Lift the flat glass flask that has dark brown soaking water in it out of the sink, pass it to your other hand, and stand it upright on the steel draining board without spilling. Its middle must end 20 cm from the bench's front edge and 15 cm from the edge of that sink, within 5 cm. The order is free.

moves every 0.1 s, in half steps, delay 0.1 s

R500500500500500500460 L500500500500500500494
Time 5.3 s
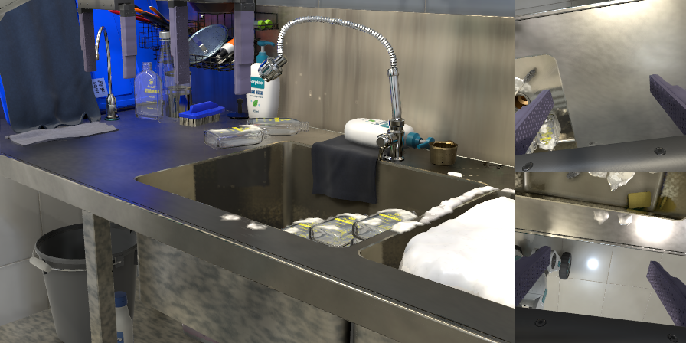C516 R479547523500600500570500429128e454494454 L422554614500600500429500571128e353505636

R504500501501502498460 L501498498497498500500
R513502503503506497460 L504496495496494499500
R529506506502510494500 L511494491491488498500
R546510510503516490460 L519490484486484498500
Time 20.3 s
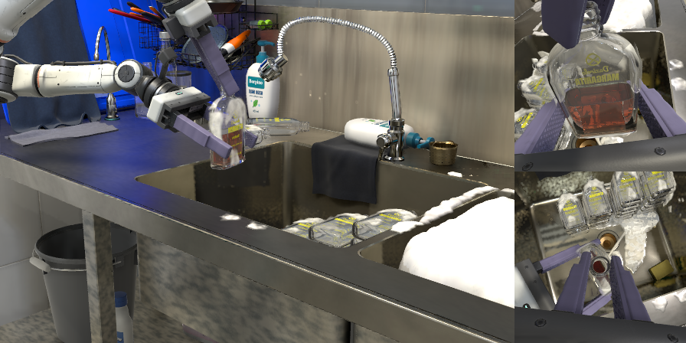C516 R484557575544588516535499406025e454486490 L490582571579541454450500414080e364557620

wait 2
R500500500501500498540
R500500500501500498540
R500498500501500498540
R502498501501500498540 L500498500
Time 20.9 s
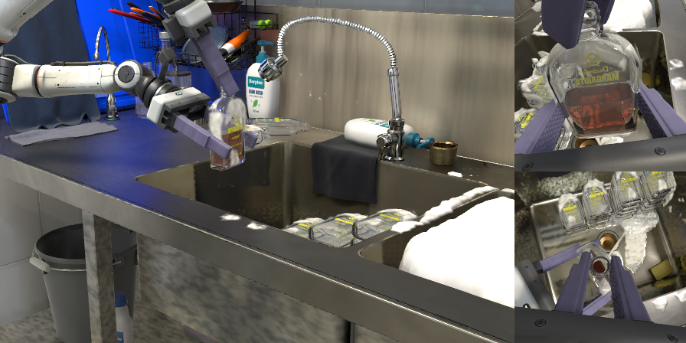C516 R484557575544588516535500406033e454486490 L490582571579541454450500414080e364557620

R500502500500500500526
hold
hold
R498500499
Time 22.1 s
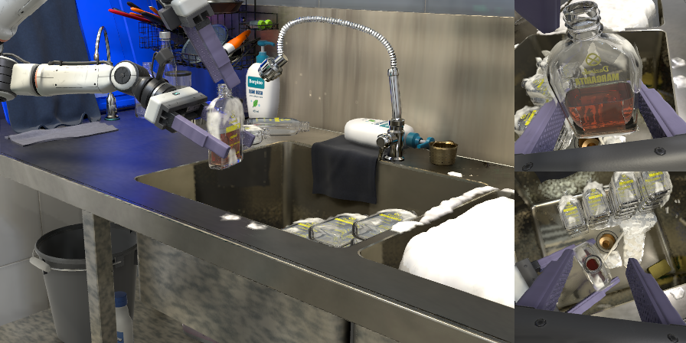C516 R483551573544588517535500407070e453485488 L488582573580541456452501412080e362557622

R518466463 L443500562500486500500e434536544
R524474462 L433500574500484500500e420592514
R523482467 L428500586498480499500e416614492
R515488479 L426502592500478500500e418598483
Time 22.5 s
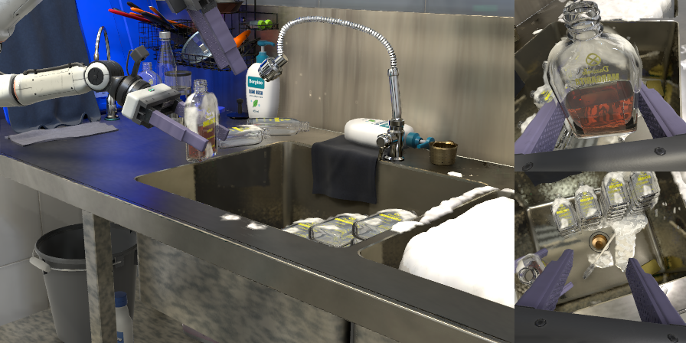C516 R487545565544588517536500407070e453485480 L475582588584541465462501408080e349566630

R507494488 L426502592500478500500e423576482
L424502590500480500500e425558487
R501500498 L425504589500480500500e428546489
L427502587500480500500e430536490
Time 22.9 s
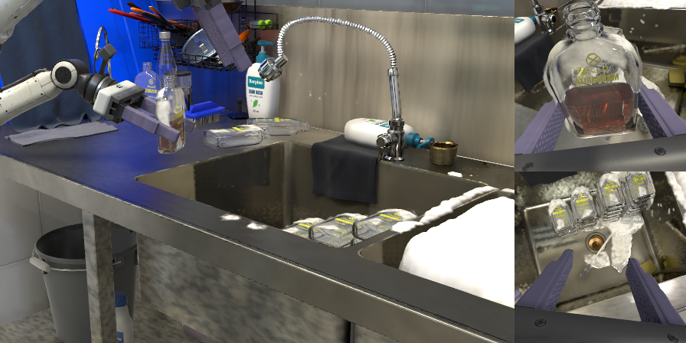C516 R488543563544588517536500407070e453486477 L459582607589540479477501403080e332583627

L428506583500482500500e435534484
L431512575500486500500e446538471
L439518566500490500500e460540458
L448524556500494500500e471536457
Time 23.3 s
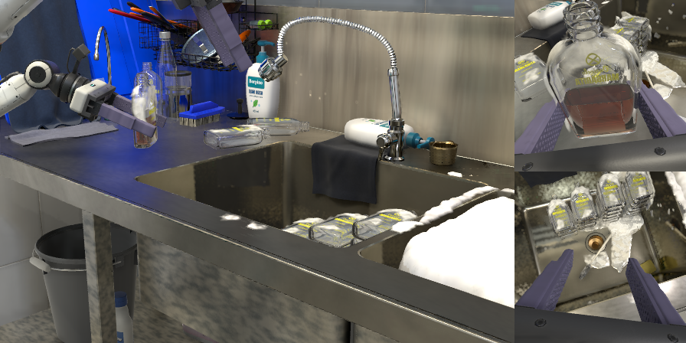C516 R488543563544588517535500407070e453486477 L444584625591540490489501401080e317591623

L461528540e481530460
L472530526e486520470
L484526516
L494518508
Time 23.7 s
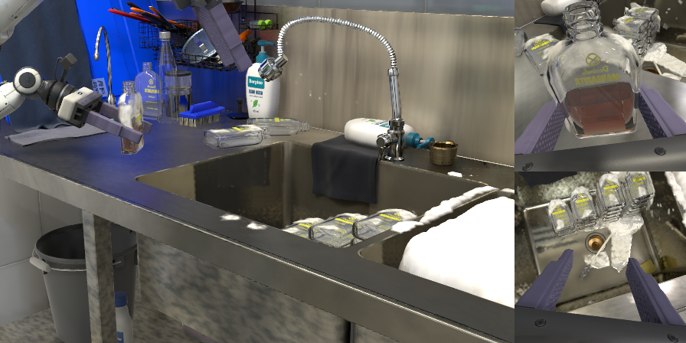C516 R488543563544588517535500406070e453486477 L436590633591540492491501400080e312597615

L497512503
L497506500
hold
hold
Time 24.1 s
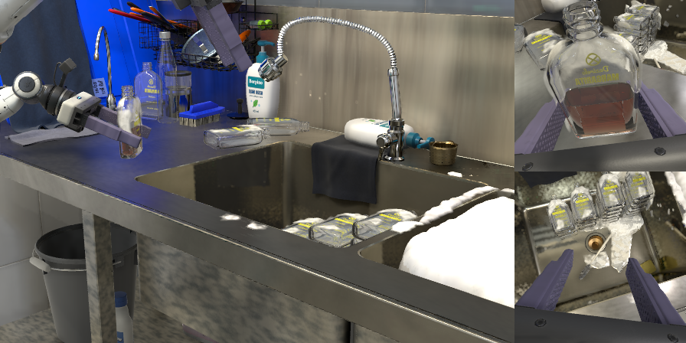C516 R488543563544588517535500406070e453486477 L435592633591540492491500400080e311598615

hold
hold
L500502500502500501540
L500502500502500501540
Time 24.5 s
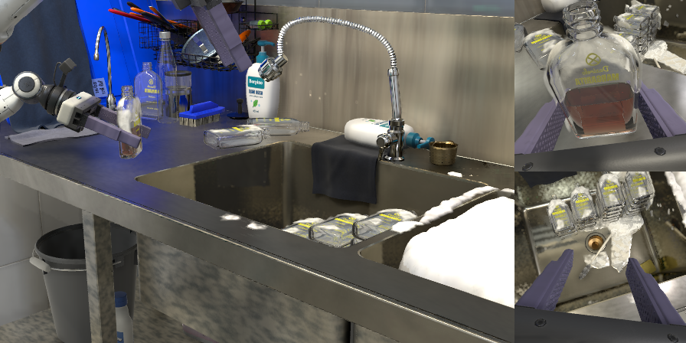C516 R488543563544588517535500406070e453486477 L435592633591540492491500400080e311598615

L500502500500500500540
L500502500500500500540
L500500500501500498521
hold
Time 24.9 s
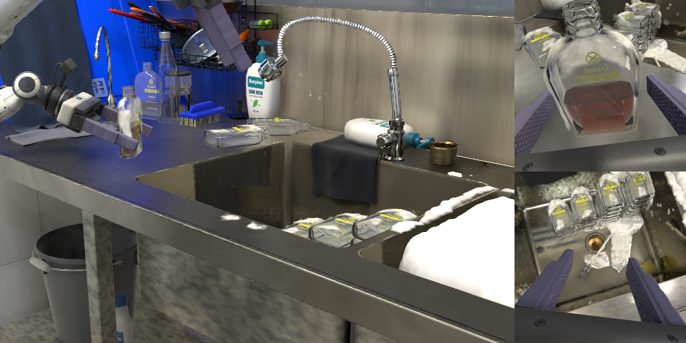C516 R488543563544588517535500406070e453486477 L435592633591541492491500400120e311598615

L500498500
L492492501
L480486502
L461476503
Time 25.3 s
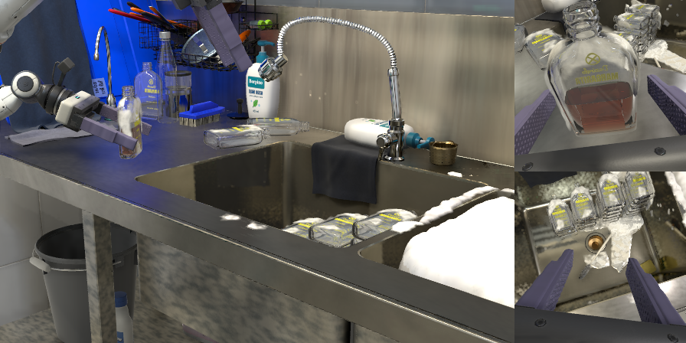C516 R488543563544588517535500406070e453486477 L434591633591540492491501400122e310598615

L441464505
L427454506
L421450507
L424452507
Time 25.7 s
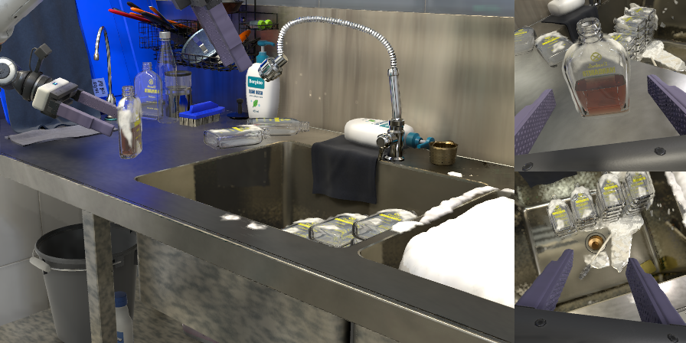C516 R488543563544588517535500406070e453486477 L420583635591540492491501400122e301597617

L434460504499500502500
L453470503
L472482502
L489492501
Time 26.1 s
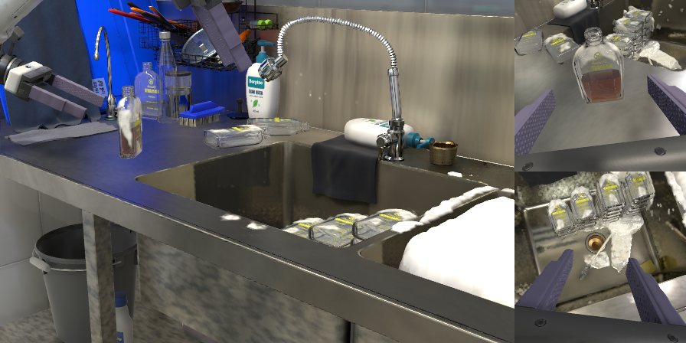C516 R488543563544588517535500406070e453486477 L408575636591540493492501400122e291594619

L497498500
hold
L500500500
hold
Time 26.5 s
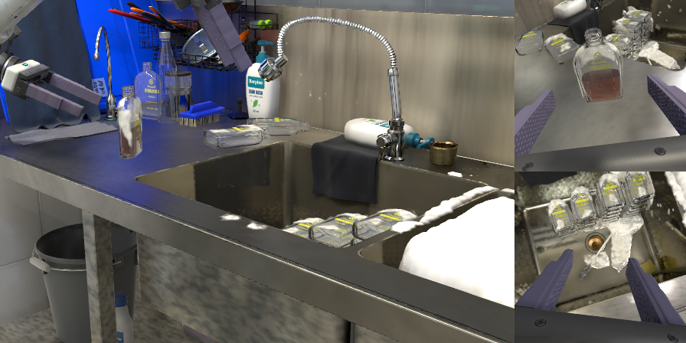C516 R488543563544588517535500406070e453486477 L407574636591541492491501400122e290593619

hold
hold
hold
hold
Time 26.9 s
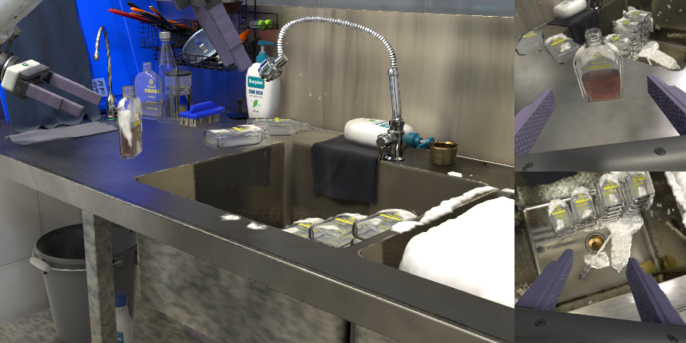C516 R488543563544588517535500406070e453486477 L407574636591541492491501400122e290593619

done
